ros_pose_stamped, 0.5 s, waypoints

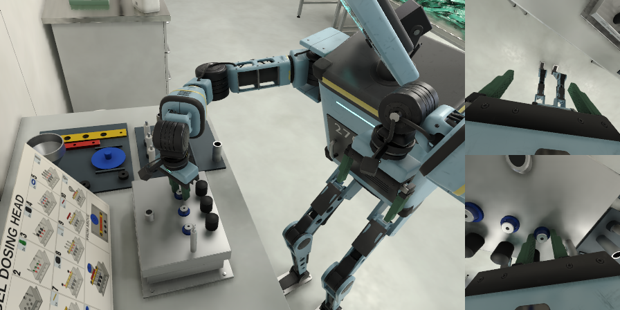R 577 -199 899, -11 -2 -99, 28 -96 -1, 30. L 361 176 1122, -1 0 -100, 0 -100 0, 110. Base. Camera 882 387 1612, -48 -59 -65, -82 57 8
right_pose: {position: {x: 0.5771, y: -0.1987, z: 0.8985}, orientation: {x: 0.988, y: 0.141, z: -0.057, w: 0.002}}
right_gripper: {position: 0.0303}
left_pose: {position: {x: 0.3611, y: 0.1755, z: 1.1221}, orientation: {x: -1.000, y: -0.001, z: 0.004, w: 0.001}}
left_gripper: {position: 0.1100}
base: {forward: 0.0000, left: 0.0000, turn_left: 0.000}

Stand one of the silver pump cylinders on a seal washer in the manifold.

right_pose: {position: {x: 0.5763, y: -0.1984, z: 0.9054}, orientation: {x: 0.988, y: 0.141, z: -0.057, w: 0.002}}
right_gripper: {position: 0.0413}
left_pose: {position: {x: 0.3613, y: 0.1755, z: 1.1221}, orientation: {x: -1.000, y: -0.001, z: 0.004, w: 0.001}}
